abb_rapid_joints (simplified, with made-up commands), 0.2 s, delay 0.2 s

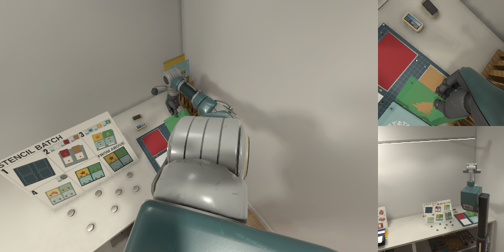R joints -12 43 35 73 46 -93 1, 257 -560 104, -47 45 -76, 63 -43 -65, 0, tips 15 40 124, 23 52 125, 6 51 125, -10 42 56, -22 42 51. Torso joints 877. Base. Head -77 57. Camera 67 -75 786, 13 -53 -84, -97 -23 0
MoveAbsJ [-11.9,43.1,34.9,72.6,46.1,-92.6,1.3], v10, fine, tool0;
g_MoveTo 0.0;
Set_thumb [15.2,40.4,123.9];
Set_index [23.3,52.4,125.0];
Set_middle [6.4,50.9,124.7];
Set_ring [-10.0,42.0,56.1];
Set_little [-22.0,42.1,50.8];
Set_torso [877.4];
Set_base [0.0,0.0,0.0];
Set_head [-76.6,56.7];

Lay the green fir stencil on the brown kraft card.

MoveAbsJ [-6.0,44.1,30.5,63.2,44.9,-88.4,-1.7], v200, fine, tool0;
Set_thumb [16.2,50.4,120.4];
Set_index [22.7,49.2,123.3];
Set_middle [5.5,46.6,122.5];
Set_ring [-10.0,42.6,56.1];
Set_little [-21.6,42.1,50.7];
Set_base [-0.1,0.0,0.0];
